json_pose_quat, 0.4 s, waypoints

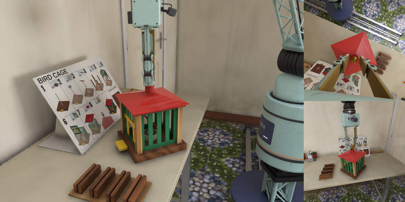R 732 261 260, 0 0 -100, 15 99 0, 47. Base. Camera 767 1031 475, -5 -93 -37, -100 6 -1
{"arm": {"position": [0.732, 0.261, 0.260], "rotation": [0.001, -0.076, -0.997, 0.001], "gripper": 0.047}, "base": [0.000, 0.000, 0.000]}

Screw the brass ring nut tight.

{"arm": {"gripper": 0.000}}
